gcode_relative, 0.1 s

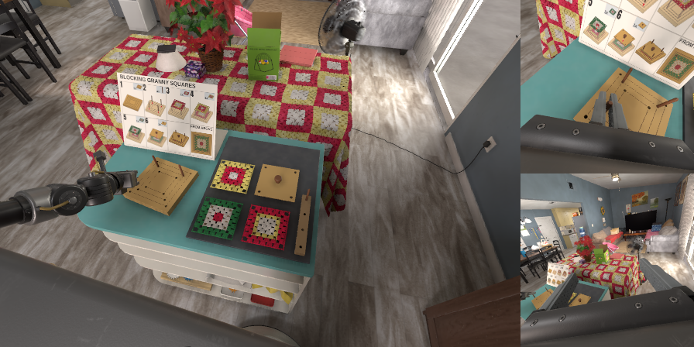R 465 -423 1402, 86 50 -7, 51 -86 6, 110. L 511 599 908, 72 26 -64, 34 -94 0, 7. Base. Camera 122 21 1584, 59 17 -79, 27 -96 0

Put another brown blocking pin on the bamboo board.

T2 G91 G1 X-0.1 Y1.4 Z-6.8 A0.0 B0.0 C0.0 S0.0
